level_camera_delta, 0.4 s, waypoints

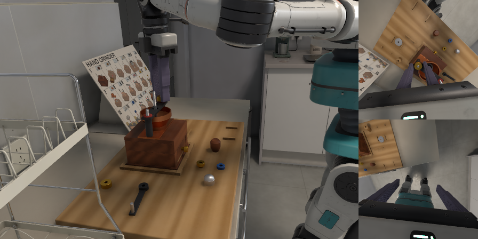R 302 68 1003, 0 100 0, 58 0 81, 128. L -62 229 742, 0 100 0, 53 0 -85, 34. Base. Camera 415, -2 38 93, 100 5 0

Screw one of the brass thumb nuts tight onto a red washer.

R500500500 L500500500501398501466 B500500500
